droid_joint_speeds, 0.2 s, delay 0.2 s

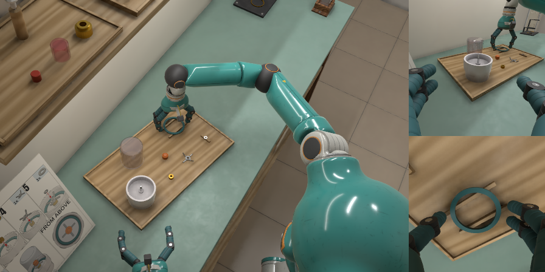R joints 60 80 -19 91 81 -100 -2, 515 -449 37, 0 -1 -100, 92 38 0, 81, tips 0 -50 146, 12 48 147, -12 48 147. L joints 70 58 -43 106 -59 25 -144, 549 -7 116, 25 -96 -17, -97 -25 1, 108, tips 0 63 145, 12 -62 147, -12 -62 147. Torso joints 359. Base. Camera 460 494 1321, -3 -57 -82, -99 -7 9

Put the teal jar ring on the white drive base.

[0.00, 0.00, 0.00, 0.00, 0.00, 0.00, 0.00, 0.44, 0.000, 0.041, 0.000, 0.000, -0.039, 0.000, 0.000, -0.039, 0.000, 0.00, 0.00, 0.00, 0.00, 0.00, 0.00, 0.00, 0.14, 0.000, 0.000, 0.000, 0.000, 0.000, 0.000, 0.000, 0.000, 0.000, 0.000, 0.000, 0.000, 0.00]
